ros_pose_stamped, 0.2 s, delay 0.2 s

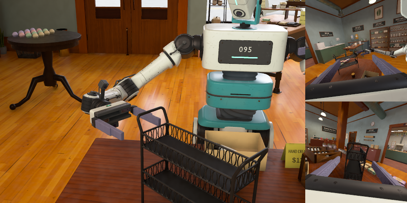R 623 -341 207, 65 76 0, 76 -65 0, 128. L 375 196 377, 47 -88 -7, -88 -48 1, 128. Camera 1506 -183 635, -92 -13 -36, -13 99 0
right_pose: {position: {x: 0.6232, y: -0.3412, z: 0.2067}, orientation: {x: -0.642, y: -0.299, z: -0.641, w: 0.296}}
right_gripper: {position: 0.1279}
left_pose: {position: {x: 0.3747, y: 0.1965, z: 0.3770}, orientation: {x: 0.630, y: -0.370, z: 0.584, w: 0.353}}
left_gripper: {position: 0.1280}

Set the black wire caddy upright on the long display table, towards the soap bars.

right_pose: {position: {x: 0.6173, y: -0.3493, z: 0.2066}, orientation: {x: -0.640, y: -0.300, z: -0.642, w: 0.298}}
left_pose: {position: {x: 0.3747, y: 0.1965, z: 0.3770}, orientation: {x: 0.631, y: -0.370, z: 0.584, w: 0.353}}
